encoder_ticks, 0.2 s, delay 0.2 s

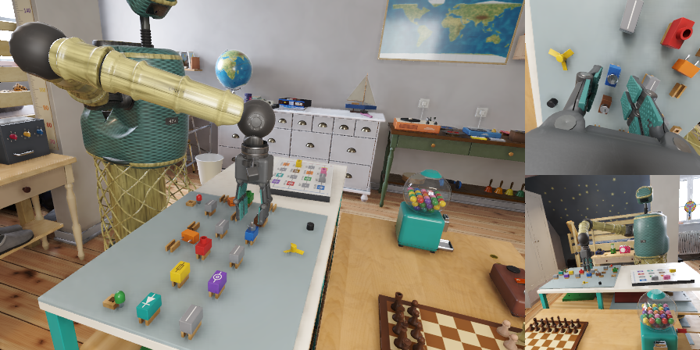R joints 110 37 60 84 -72 -74 -70, 862 -232 92, 1 0 -100, -93 -36 -1, 44. Torso joints 524. Base. Camera 1307 -755 441, -59 73 -34, 77 64 5
3299,2467,2726,3008,1226,1205,1249,44,524,0,0,2048

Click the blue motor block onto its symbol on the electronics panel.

3274,2461,2715,3004,1212,1232,1253,44,522,0,0,2048
